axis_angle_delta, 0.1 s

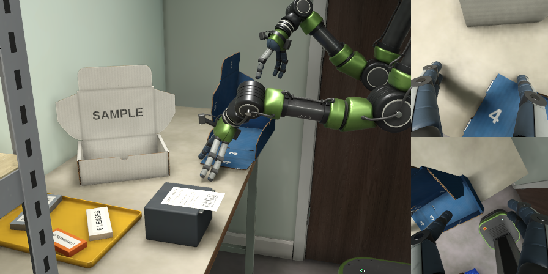R 546 -135 998, 23 -1 -97, -46 -88 -10, 100, tips 0 -59 145, 12 58 147, -12 58 147. L 661 281 815, 44 22 -87, 37 -93 -4, 126, tips 0 78 144, 12 -74 147, -12 -75 146. Base. Camera 370 1319 1279, 25 -91 -33, -96 -27 0

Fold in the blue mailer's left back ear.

right position: 0.0 5.3 -2.5; rotation: -0.62 0.16 -0.76 6.9; gripper: 10.0; thumb: 0.0 0.0 0.0; index: 0.0 0.1 0.0; middle: 0.0 0.0 0.0
left position: -2.2 0.0 -1.2; rotation: 0.12 0.98 -0.14 1.3; gripper: 12.2; thumb: 0.0 -0.4 0.2; index: 0.0 0.0 0.0; middle: 0.0 0.1 0.1
base: 0.0 0.0 0.0
